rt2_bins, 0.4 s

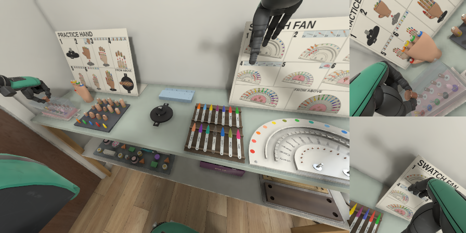R 602 4 257, 0 0 -100, 100 0 0, 96, tips 15 -12 123, 21 106 124, 4 106 125, -13 107 122, -28 104 102. L 356 785 102, 10 30 -95, -99 -9 -13, 5, tips 16 -32 124, 16 -59 125, 6 -45 63, -11 -43 56, -22 -42 51. Camera 182 37 402, 61 35 -71, 40 -91 -10

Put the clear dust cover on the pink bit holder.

0 128 128 128 128 128 128 0 128 128 128 128 128 128 128 128 128 128 128 128 128 128 128 133 130 125 127 141 130 255 128 128 128 128 128 128 128 128 128 128 128 128 128 128 128
